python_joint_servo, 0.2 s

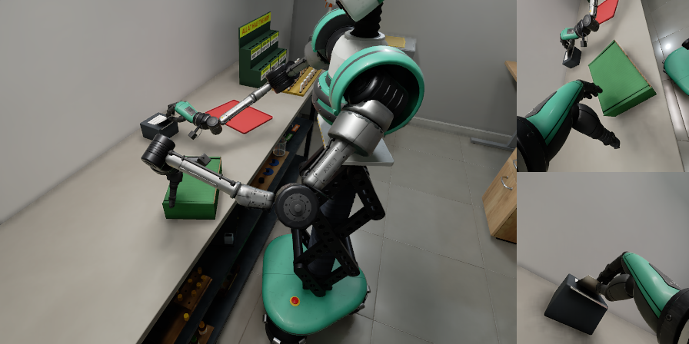R joints 43 31 -71 65 -52 -66 117, 659 -285 964, 76 -39 -52, 48 -21 85, 0, tips 15 40 124, 20 52 125, 4 54 125, -12 49 121, -27 51 109. L joints 35 32 -22 85 68 -89 -66, 509 204 997, 10 8 -99, -10 99 7, 96, tips 15 12 123, 21 -105 124, 4 -106 126, -13 -107 122, -28 -104 102. Torso joints 390. Base. Camera 261 836 1594, 1 -77 -63, -100 -3 3
right.servo_j([0.746, 0.543, -1.239, 1.139, -0.916, -1.144, 2.050])
right.gripper.move(0.000)
right.move_thumb(0.015, 0.040, 0.124)
right.move_index(0.020, 0.052, 0.125)
right.move_middle(0.004, 0.054, 0.125)
right.move_ring(-0.012, 0.049, 0.121)
right.move_little(-0.027, 0.051, 0.109)
left.servo_j([0.618, 0.555, -0.378, 1.483, 1.194, -1.552, -1.155])
left.gripper.move(0.096)
left.move_thumb(0.015, 0.012, 0.123)
left.move_index(0.021, -0.105, 0.124)
left.move_middle(0.004, -0.106, 0.126)
left.move_ring(-0.013, -0.107, 0.122)
left.move_little(-0.028, -0.104, 0.102)
torso.move(0.390)
base.move(0.000, 0.000, 0.000)

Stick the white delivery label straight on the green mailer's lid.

right.servo_j([0.776, 0.575, -1.218, 1.193, -0.875, -1.127, 1.991])
right.move_thumb(0.016, 0.044, 0.123)
right.move_index(0.020, 0.049, 0.124)
right.move_middle(0.004, 0.053, 0.125)
right.move_ring(-0.013, 0.049, 0.122)
left.move_index(0.021, -0.106, 0.124)
left.move_middle(0.004, -0.106, 0.125)
left.move_little(-0.028, -0.104, 0.103)
